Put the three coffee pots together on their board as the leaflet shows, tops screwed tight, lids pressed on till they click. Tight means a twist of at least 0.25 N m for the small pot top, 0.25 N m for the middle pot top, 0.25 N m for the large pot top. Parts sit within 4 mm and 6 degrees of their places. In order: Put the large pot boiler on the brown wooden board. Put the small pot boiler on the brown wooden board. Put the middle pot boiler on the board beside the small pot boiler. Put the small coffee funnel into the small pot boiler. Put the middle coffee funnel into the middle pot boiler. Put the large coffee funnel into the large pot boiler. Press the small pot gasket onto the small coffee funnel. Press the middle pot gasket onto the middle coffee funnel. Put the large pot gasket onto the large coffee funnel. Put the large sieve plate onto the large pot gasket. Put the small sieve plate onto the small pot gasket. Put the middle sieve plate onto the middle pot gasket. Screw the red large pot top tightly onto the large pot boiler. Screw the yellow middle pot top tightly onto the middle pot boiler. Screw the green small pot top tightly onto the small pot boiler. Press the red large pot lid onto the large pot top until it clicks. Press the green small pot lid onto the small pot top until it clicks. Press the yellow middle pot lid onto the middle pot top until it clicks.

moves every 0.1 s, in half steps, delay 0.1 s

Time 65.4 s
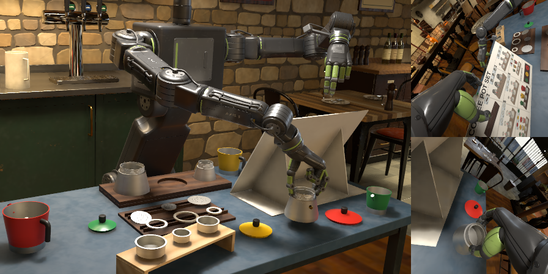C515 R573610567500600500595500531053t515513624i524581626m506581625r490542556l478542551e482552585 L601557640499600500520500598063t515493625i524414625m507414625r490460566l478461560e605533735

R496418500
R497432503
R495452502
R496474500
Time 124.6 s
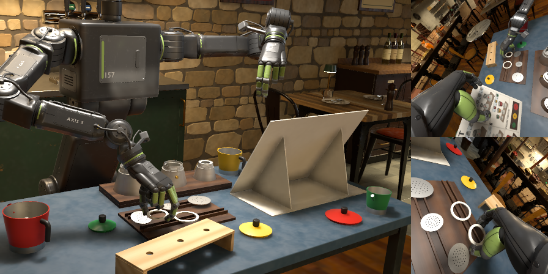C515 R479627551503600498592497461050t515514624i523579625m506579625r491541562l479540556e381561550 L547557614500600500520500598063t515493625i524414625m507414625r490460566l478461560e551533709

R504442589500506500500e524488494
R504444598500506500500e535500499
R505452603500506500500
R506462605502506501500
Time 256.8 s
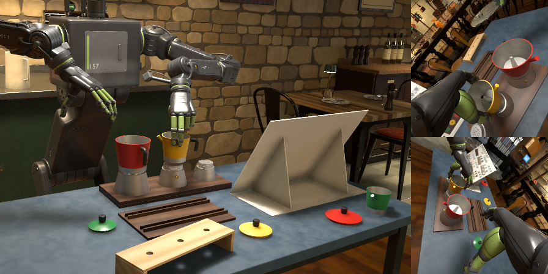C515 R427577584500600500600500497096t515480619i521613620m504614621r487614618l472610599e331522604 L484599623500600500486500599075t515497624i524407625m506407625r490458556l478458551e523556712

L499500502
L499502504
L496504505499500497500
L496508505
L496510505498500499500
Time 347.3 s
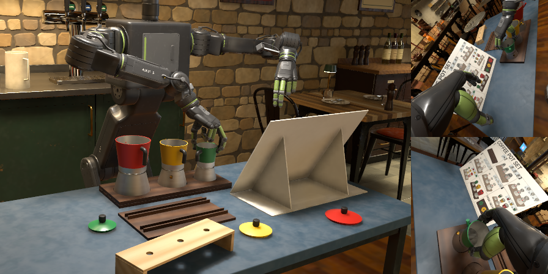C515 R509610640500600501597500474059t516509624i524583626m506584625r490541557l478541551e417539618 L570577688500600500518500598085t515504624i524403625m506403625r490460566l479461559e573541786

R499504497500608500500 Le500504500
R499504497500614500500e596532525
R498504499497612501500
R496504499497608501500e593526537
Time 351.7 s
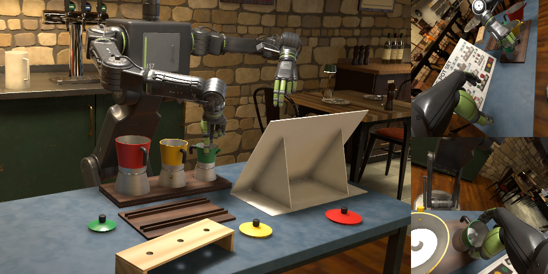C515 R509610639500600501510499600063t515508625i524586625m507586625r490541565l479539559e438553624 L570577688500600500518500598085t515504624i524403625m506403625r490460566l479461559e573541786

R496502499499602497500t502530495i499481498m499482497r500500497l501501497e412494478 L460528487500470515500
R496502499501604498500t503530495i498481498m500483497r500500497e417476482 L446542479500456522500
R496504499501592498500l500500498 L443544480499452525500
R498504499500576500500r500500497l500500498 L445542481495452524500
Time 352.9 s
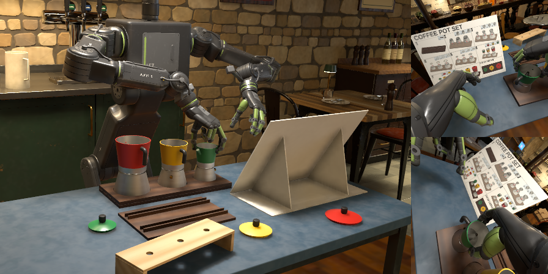C515 R509610640500600501596500470060t515508625i524583625m507583625r490542556l478542551e415547619 L537603677465588468432500574089t515506624i524401625m506401625r490460566l479461559e569565782

R499500502498598499500 L418562479469434518500
R499500502499598502500 L418560479469436514500
R499502502499600502500e592528529 L420560479468440509500
R499502502499590502500 L431550484473450504500
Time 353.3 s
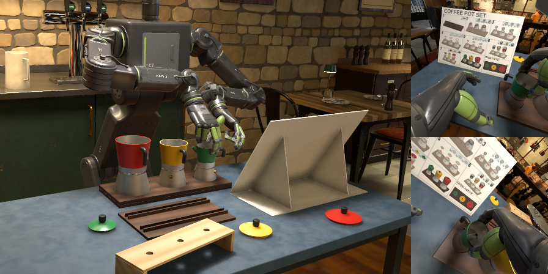C515 R509610640501600500552500415060t515508625i524583625m507583625r490542556l478542551e429554622 L520616671477573436406500534089t515506624i524401625m506401625r490460566l479461559e551594773

R499500504499564502500 L452532490482464502500
R499502504499538502500e537504516 L472516493489480500500
R501502503499518502500 L488506497
hold
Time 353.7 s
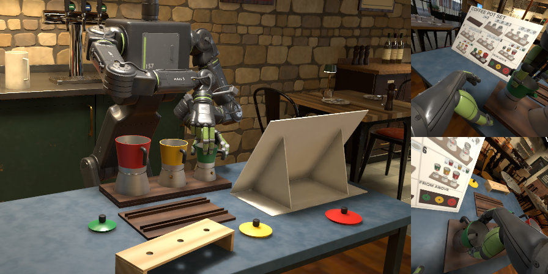C515 R509610640501600500505500400060t514508625i524583625m507583625r490542556l478542551e442557627 L510623668495562422400500506089t515506624i524401625m506401625r490460566l479461559e532608768

R499500502
L500500500500500500500
hold
Rt507532494r500501500 L497498501
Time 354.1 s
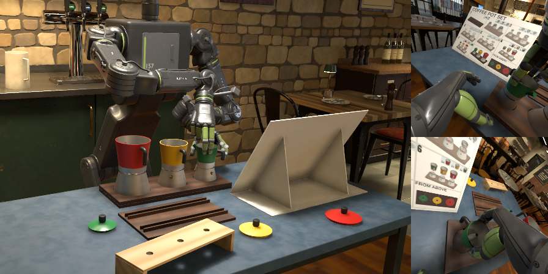C515 R509610640500600499503499400060t513508625i524583625m507583625r490542556l478542551e443557627 L510623668495562421400500506089t515506624i524401625m506401625r490460566l479461559e531608768

hold
hold
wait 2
L501500503
Rt506530495m499486497
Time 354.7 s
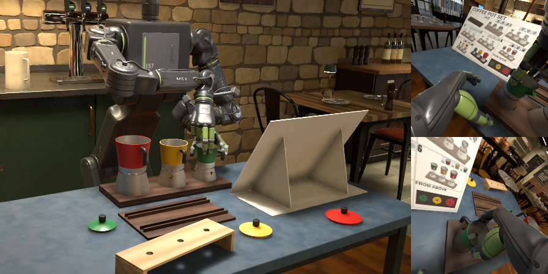C515 R509610640500600499503499400059t515509624i524583625m507583625r490543556l478542551e443557627 L510623668495562421400500506089t515506624i524401625m506401625r490460566l479461559e531608768

hold
Rt506528496i497485498 L502498501
Rm500487498
L499498502
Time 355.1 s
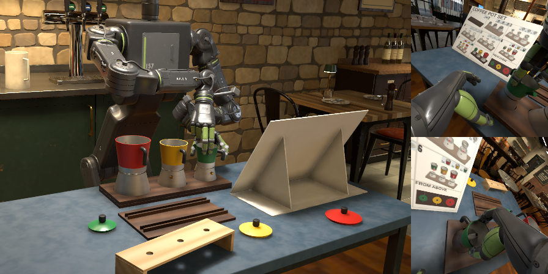C515 R509610640500600499503499400060t516508624i523583625m506583625r490543556l478542551e443557627 L510624668495562421400500506089t515506624i524401625m506401625r490460566l479461559e531608768

Rt504528496 L497498501
L497500490e501500486
L499502476e499500474
L497502454e491502458
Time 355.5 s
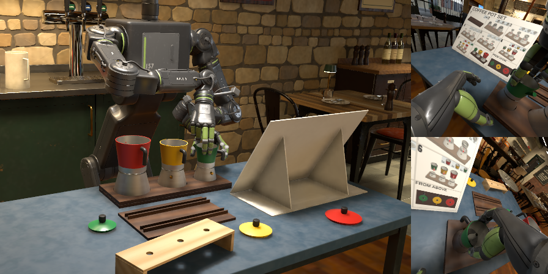C515 R509610640500600499503499400060t516508624i523583625m506583625r490543556l478542551e443557627 L510624666496562421400500506089t515506624i524401625m506401625r490460566l479461559e531608765

L495504436e483502444
L495508431e480502441
L496510434e481500443
L496508440e484498448
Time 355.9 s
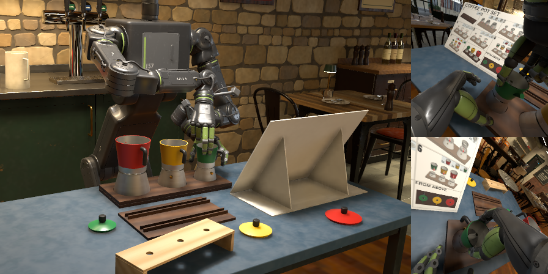C515 R509610640500600499503499400060t516508624i523583625m506583625r490543556l478542551e443557627 L509625654495562421400500506089t515506624i524401625m506401625r490460566l479461559e528609756

L497508447e483496455
L498506461e487496467
Rt503529496 L499504476t500495500i500505500m500505500e492496477
L500500489t500488500i500512500m500512500
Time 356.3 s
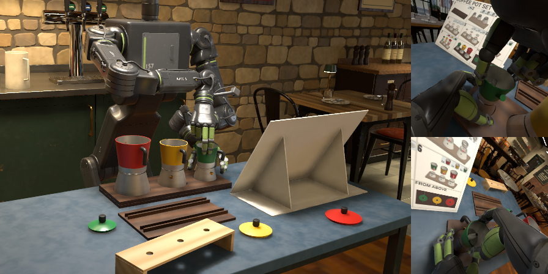C515 R509610640500600499503499400060t516508624i523583625m506583625r490543556l478542551e443557627 L509628642495562421400500506089t515506624i524401625m506401625r490460566l479461559e525608747

L500498500500502500500i500512500m500512500
Lt499489500i500511500m500512500
Rt503531495i499484498m500486497 L499498502t499489500i500512500m500512500
Lt500499500i500501500m500501500
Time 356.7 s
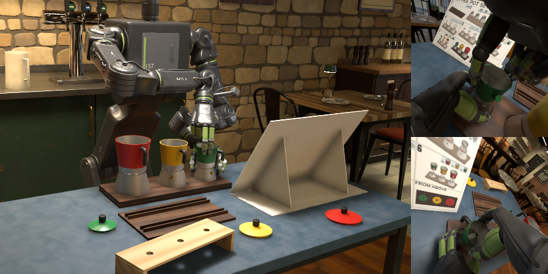C515 R509610640500600499503499400060t515508625i523583625m506583625r490543556l478542551e443557627 L509628641495562421400500507062t515492625i524415626m506415625r490460566l479461559e525608745

Lt500493500i500501500m500502500r500500499l500500499
Lt501484499i499503500m500506499r500500497l500500497
R501500503503508499500e508490501 Lt501478497i499509499m500510498
R501500503503518499500e518478503 Lr500500497
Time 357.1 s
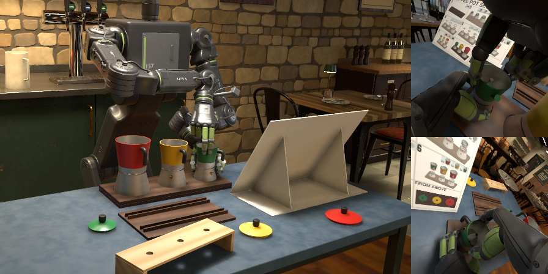C515 R509610640500600500500500400060t515508624i523583625m506583625r490543556l478542551e443556627 L508628641495562421400500507056t515489625i523419626m506416625r490460564l479461557e525608745

R500500504500532500500e531470508 Lt501478497i499511499m500514498r500500497l501499498
R500500504500548500500e542466514 Lm500514497l501499498
R501500503502558501500t505530496e545460518 Lt502478497r500500497l501499498
R501500503502560501500e547462523 Lr500500497l500500498
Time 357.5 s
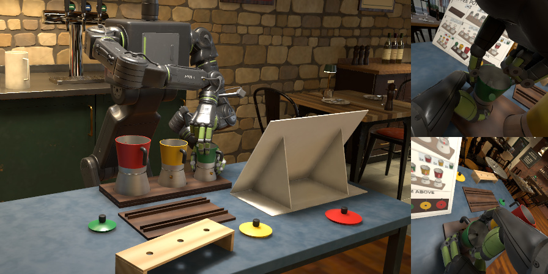C515 R509610640500600499474499403059t512509624i524583625m506583625r490543556l478542551e449551629 L508628641495562421400500507055t514489624i523420626m507417625r490460561l479460555e525608745

R499500504502560501500t508528496m500486498e542466523
R499500504503558499500t511528497i498485499e535464520 Lt503477497i499509499r500499497l500500498
R500500506503544499500e529470518 Lt506477497m499512498l500499498
R500500504503530499500t514528496e518480514
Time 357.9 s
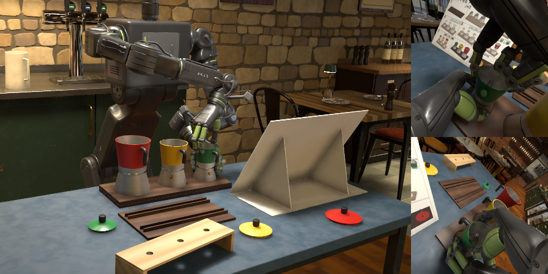C515 R509610640500600499435499424059t508510624i526583625m508585625r490543556l478542551e459540634 L508627641494562421400500508054t512489624i524421626m507418625r490459557l479460552e525608746

R500500504503516499500t515527496i496484498m498484497 Le497500497
Rt515529496i496483498m497482497e502498501 Lt508477497r499499499l500499499
Le498508495
Rt512530495i496481498 Lt510478497i499510499
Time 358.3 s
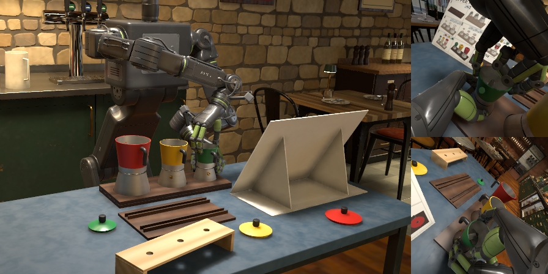C515 R509610640499600499431499428060t513510625i525584625m507585625r490543556l478542551e460538635 L508627642494562422400500508053t511488624i524421626m507419625r490458556l478458551e526608746

Rt512531495
hold
Rt509525496i497485498m499486497 Lt511478497m498511498r500499500
R500500504503500499500t503509500i499494500m500494500
R500500504503498499500t499499500i500501500m500501500
